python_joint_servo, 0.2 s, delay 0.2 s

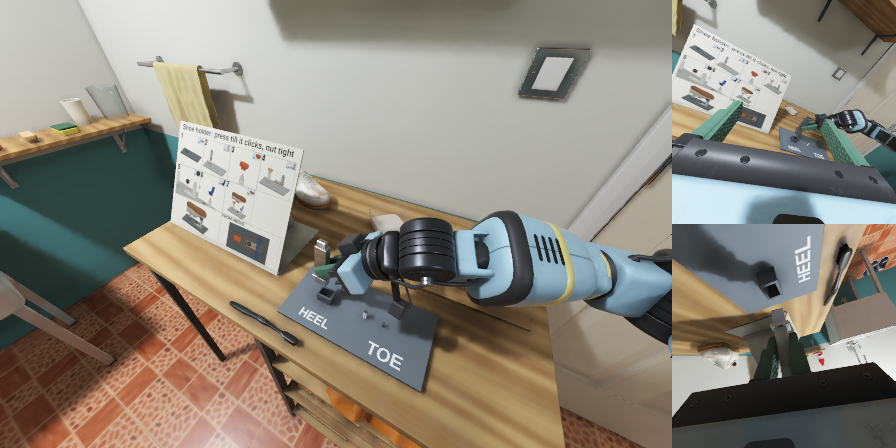R joints 105 39 -81 120 -126 50 -142, 518 -12 109, 45 64 -63, -79 62 7, 15. L joints 26 42 48 139 -79 65 0, 403 338 293, 76 -65 -7, -61 -75 26, 110. Torso joints 356. Base. Camera 217 -7 467, 77 -7 -64, -8 -100 0
right.servo_j([1.833, 0.687, -1.412, 2.101, -2.200, 0.865, -2.482])
right.gripper.move(0.015)
left.servo_j([0.451, 0.727, 0.836, 2.427, -1.384, 1.138, 0.007])
left.gripper.move(0.110)
torso.move(0.356)
base.move(0.000, 0.000, 0.000)

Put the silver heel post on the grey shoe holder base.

right.servo_j([1.810, 0.675, -1.444, 2.081, -2.239, 0.821, -2.570])
right.gripper.move(0.000)
left.servo_j([0.451, 0.726, 0.836, 2.427, -1.383, 1.138, 0.007])
